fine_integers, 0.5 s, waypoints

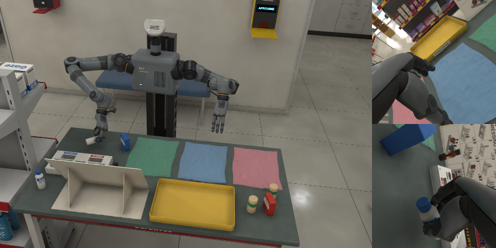R 522 -218 60, 32 -39 -86, 79 62 1, 30, tips 17 22 124, 25 68 125, 6 67 124, -13 42 57. L 416 442 196, 0 0 -100, -100 0 0, 96, tips 17 13 122, 29 -106 123, 6 -107 125, -18 -107 121. Base. Camera 1967 520 1200, -83 -13 -55, -19 98 4
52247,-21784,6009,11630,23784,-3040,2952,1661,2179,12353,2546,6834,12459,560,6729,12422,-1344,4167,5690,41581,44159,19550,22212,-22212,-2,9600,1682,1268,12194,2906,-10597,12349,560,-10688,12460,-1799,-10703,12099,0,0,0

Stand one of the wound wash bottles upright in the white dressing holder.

54676,-20786,10567,13854,23391,-1222,1471,1775,3325,12186,2448,6163,12291,560,6391,12274,-1329,4150,5695,41552,44159,19562,22213,-22216,1,9600,1683,1267,12195,2906,-10596,12350,560,-10688,12460,-1799,-10703,12098,-2,0,0
